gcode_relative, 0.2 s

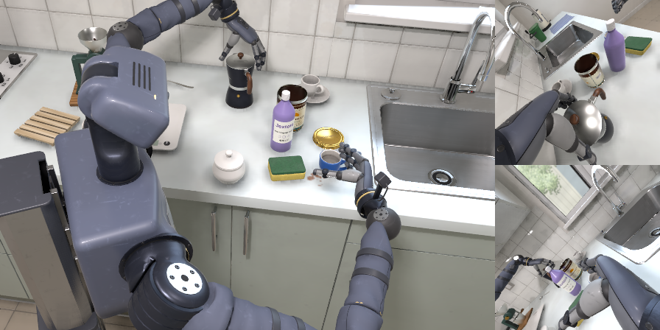R 551 80 144, -48 87 -9, 87 49 0, 96, tips 15 -13 123, 21 106 124, 4 107 125, -12 107 121, -28 103 103. L 507 571 144, -14 1 -99, -84 53 12, 96, tips 15 12 123, 21 -105 124, 4 -106 126, -12 -106 121, -28 -104 102. Base. Camera 4 -655 948, 30 67 -68, 93 -37 3

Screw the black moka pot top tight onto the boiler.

T2 G91 G1 X-0.7 Y0.0 Z22.4 A-0.1 B-0.2 C0.2 S96.0
